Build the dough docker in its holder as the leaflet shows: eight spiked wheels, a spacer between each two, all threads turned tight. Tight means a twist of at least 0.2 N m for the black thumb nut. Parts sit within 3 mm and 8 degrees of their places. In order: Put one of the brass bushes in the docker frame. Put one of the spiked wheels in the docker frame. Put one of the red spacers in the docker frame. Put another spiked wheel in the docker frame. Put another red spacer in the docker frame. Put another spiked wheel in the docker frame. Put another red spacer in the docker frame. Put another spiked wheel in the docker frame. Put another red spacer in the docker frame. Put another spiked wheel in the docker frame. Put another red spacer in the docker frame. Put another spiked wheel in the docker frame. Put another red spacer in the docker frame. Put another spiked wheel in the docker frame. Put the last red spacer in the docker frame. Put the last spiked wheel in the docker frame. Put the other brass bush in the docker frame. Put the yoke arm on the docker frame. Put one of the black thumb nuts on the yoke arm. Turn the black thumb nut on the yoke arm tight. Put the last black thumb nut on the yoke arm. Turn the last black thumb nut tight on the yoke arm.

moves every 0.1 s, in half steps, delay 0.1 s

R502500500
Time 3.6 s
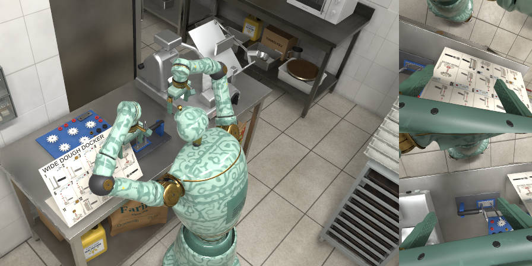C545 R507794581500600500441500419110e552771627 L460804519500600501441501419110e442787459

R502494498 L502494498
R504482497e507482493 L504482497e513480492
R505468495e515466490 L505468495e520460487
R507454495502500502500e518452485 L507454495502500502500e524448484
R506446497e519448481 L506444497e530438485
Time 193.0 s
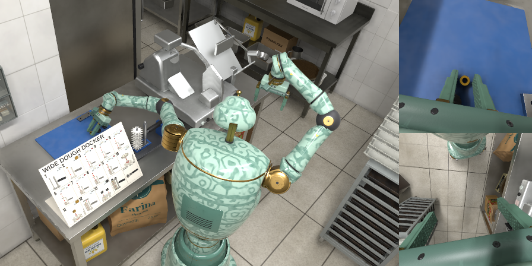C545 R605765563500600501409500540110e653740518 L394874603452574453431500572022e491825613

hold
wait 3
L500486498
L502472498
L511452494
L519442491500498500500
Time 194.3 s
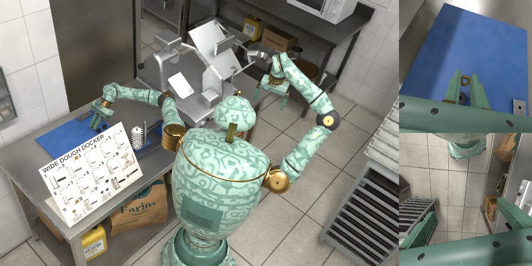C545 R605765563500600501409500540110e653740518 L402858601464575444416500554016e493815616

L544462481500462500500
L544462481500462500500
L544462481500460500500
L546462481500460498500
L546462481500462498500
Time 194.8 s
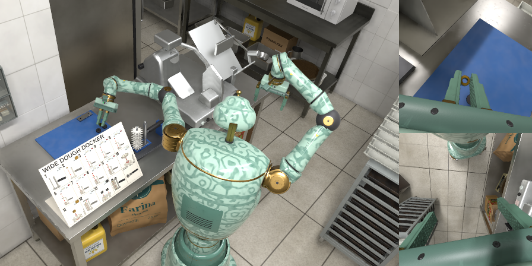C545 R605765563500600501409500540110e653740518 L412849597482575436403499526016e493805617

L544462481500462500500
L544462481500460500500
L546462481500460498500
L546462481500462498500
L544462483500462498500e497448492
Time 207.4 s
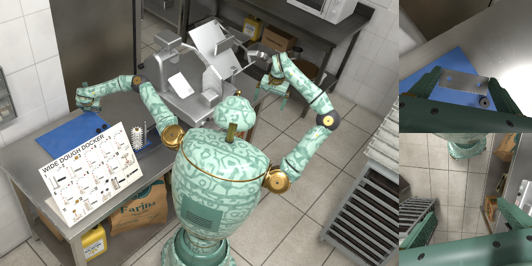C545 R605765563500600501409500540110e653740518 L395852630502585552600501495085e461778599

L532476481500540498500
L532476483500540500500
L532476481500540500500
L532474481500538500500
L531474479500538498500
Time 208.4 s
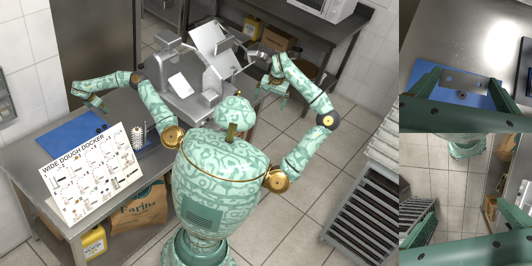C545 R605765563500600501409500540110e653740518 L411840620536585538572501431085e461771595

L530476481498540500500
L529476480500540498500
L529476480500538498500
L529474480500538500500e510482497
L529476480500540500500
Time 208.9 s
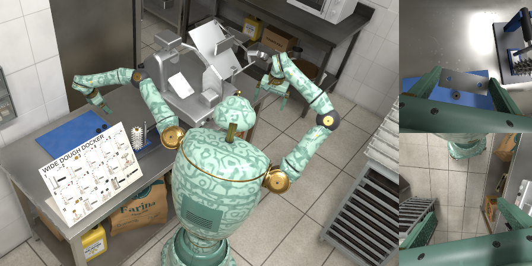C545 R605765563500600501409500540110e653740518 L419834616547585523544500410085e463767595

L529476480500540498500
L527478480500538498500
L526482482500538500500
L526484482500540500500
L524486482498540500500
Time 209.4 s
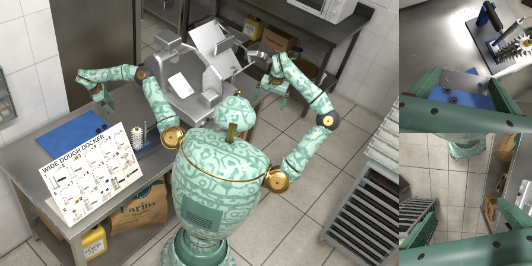C545 R605765563500600501409500540110e653740518 L426829611552586505509501400085e468765597

L525486480498540500500
L529486478500538498500
L548484467500538498500
L566484456500536500500
L578490450500536500500
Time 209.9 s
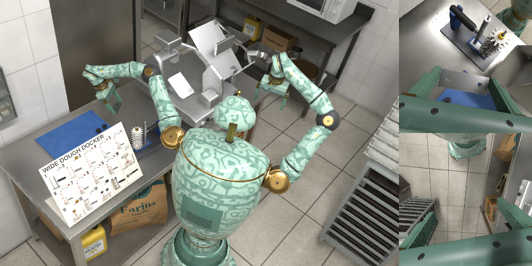C545 R605765563500600501409500540110e653740518 L436826605550585487474501403085e481764603

L578498450498536500500
L574506451498538498500
L568508454498536498500
L553506464498528500500e567524514
L535502477500520500500e545512505
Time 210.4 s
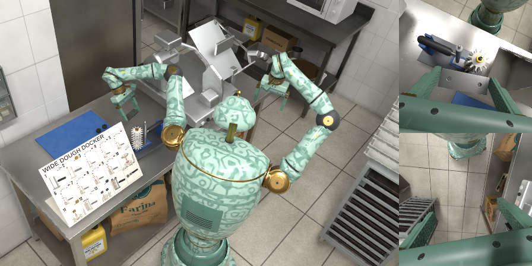C545 R605765563500600501409500540110e653740518 L455827593543585471445500417085e505770611

L516500487
hold
hold
hold
L507498491500504500500
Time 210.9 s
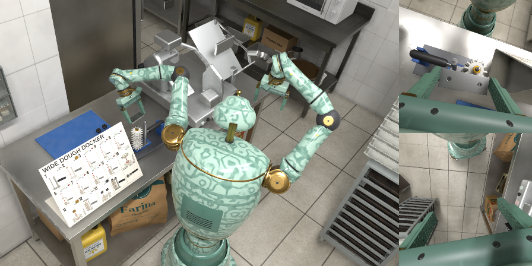C545 R605765563500600501409500540110e653740518 L458827591542585469440500420085e507771611

L518498483500508500500
L529500478500512500500
L532502473500512500500
L523506478500510500500
L512510488
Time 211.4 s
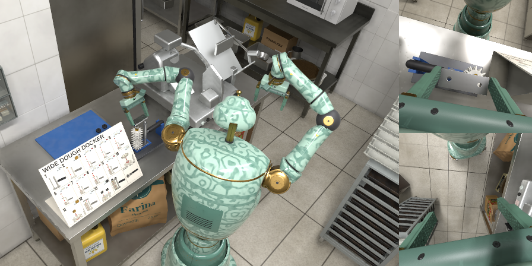C545 R606765563500600501409500540110e653740518 L464828586539586466433500425085e515775612

hold
hold
L500498498
hold
hold
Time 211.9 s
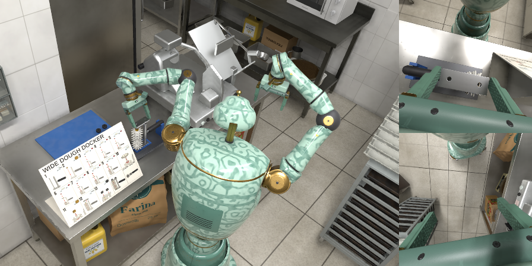C545 R605765563500600501409500540110e653740518 L465829585538585465432500426085e516776612

L500502500
L500506500
L500508498
L500508498
L500510498
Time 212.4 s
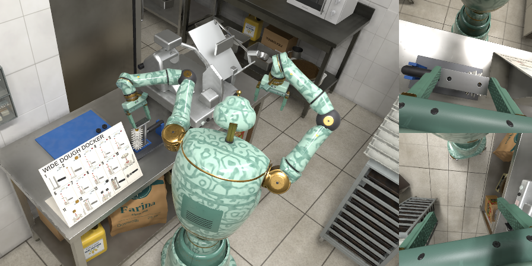C545 R605765563500600501409500540110e653740518 L465831585539585465432500426085e516777612

L498510498
L498510498
L500508500
L500508498
L500506498
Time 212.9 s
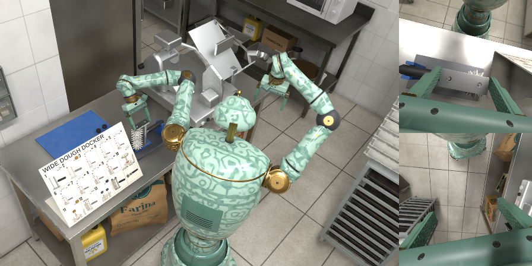C545 R605765563500600501409500540110e653740518 L465833585539585465432500426085e515778613

L500498500
hold
hold
hold
hold
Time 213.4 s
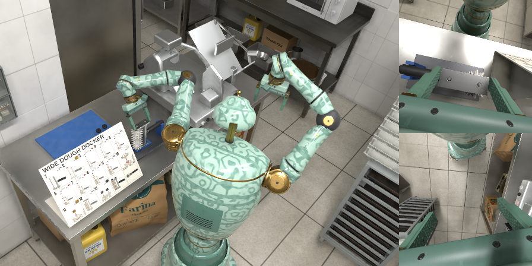C545 R605765563500600501409500540110e653740518 L465833585538585465432500426085e516778613

L500498498
L500498498500500500510
hold
hold
L500500500
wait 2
L496496501
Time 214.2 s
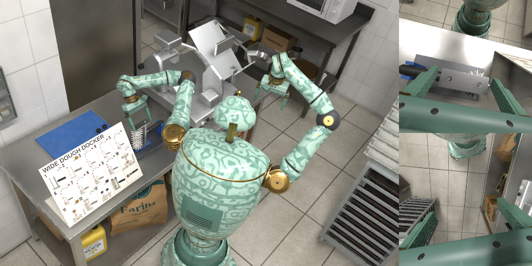C545 R605765563500600501409500540110e653740518 L465833585538585465432500426095e516778613

L491490507
L480482517
L464476530
L456480533500496502460
L459496524501486506460
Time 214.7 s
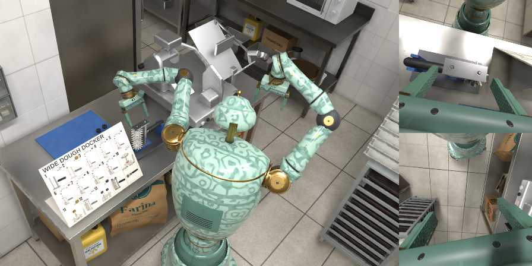C545 R606765563500600501409499540110e653740518 L458829591538586465433500426078e509774612

L460512518502478512460
L456526517502472516481
L448534520503468518500
L444538520505466518500
L442538519505466518500
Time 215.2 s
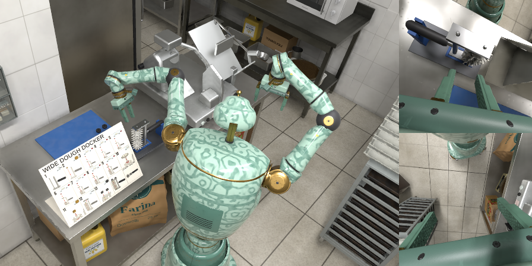C545 R605765563500600501409499540110e653740518 L445837596534591477457494410036e499776613

L442540519505466518500
L444540520505466519500
L444540520505466519500
L442538521505468519500
L442538519503466518500
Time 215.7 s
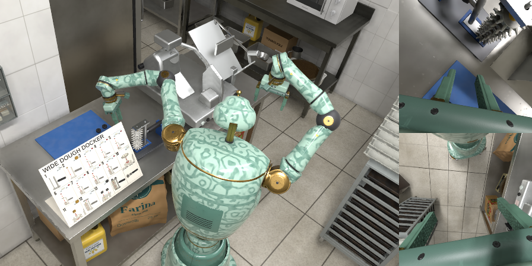C545 R606765563500600501409499540110e653740518 L431846601526596488484492402036e489782613

L442538521503466518500
L442538521505466519500
L444540520505466519500
L444540518505466519500
L444538518505466519500
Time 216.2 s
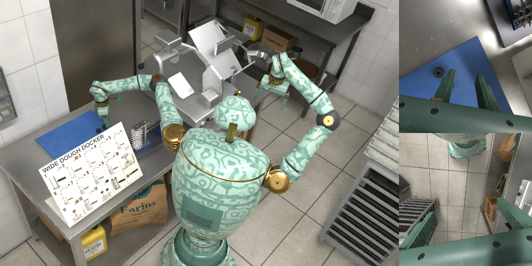C545 R605765563500600501409499540110e653740518 L415858606511599497520495402036e480788612

L442536521503468520500
L448534520503470518500
L460528514502476514500
L475518508503484510500
L488506504
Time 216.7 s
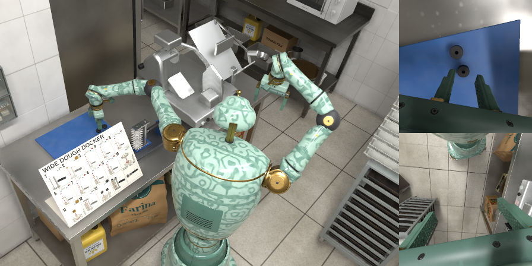C545 R605765563500600501409499540110e653740518 L405865610501600499540499408036e476795611

hold
hold
hold
L500508498
L499518496
L499532496
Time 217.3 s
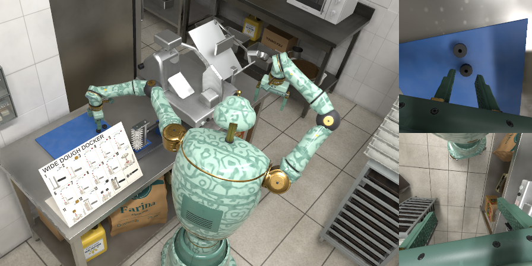C545 R605765563500600501409500540110e653740518 L405866610500600500540500409036e475796611

L499540496
L499536496
L498524498
L500512500500502500500
L500506500
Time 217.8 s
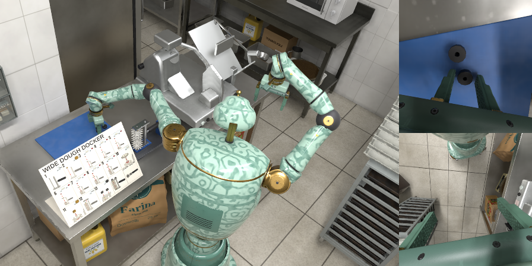C545 R605765563500600501409500540110e653740518 L404874609500600500540500408036e474801611

L500502500500500500500
hold
hold
L500498498500500500485
hold
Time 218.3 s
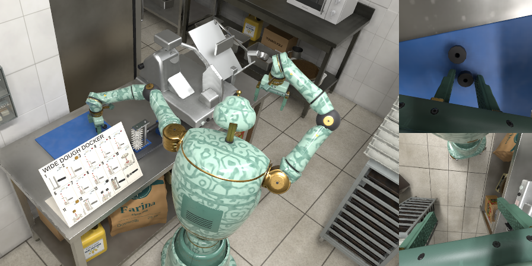C545 R605765563500600501409500540110e653740518 L404875609500600500540500408026e474801611

hold
L500500500
hold
L500500500500500500494
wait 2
L502488498500498500500
L504472497500494500500
L509454495500492500500
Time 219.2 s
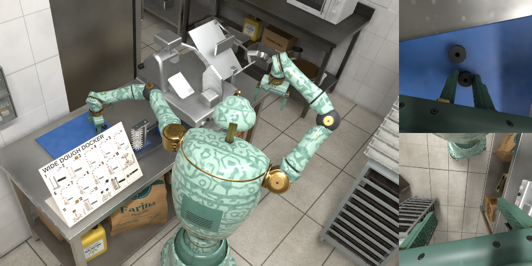C545 R605765563500600501409500540110e653740518 L405872609500600500542500409026e475799611

L517442489500490500500
L526442484500482500500
L537448478500474500500
L550446470500470500500
L562438465500468498500
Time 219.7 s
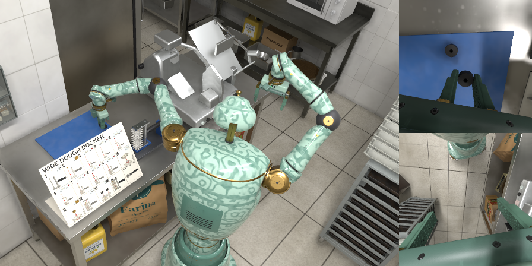C545 R605765563500600501409500540110e653740518 L414856604499600500560501420026e484790613

L569432460500468498500
L571432459500468498500
L571434459500466498500
L569438460500466498500
L567446458498468498500
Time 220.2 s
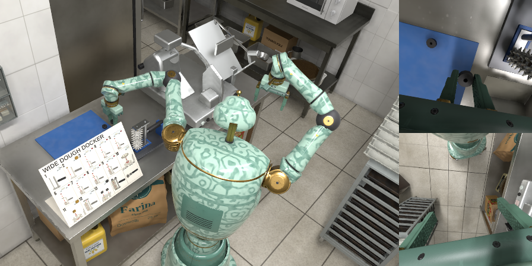C545 R605765563500600501409500540110e653740518 L431841595500600501579501438026e500778613

L565454458498470498500
L568460452500474498500
L575464445500478498500
L577472444500482500500
L569478447498484498500
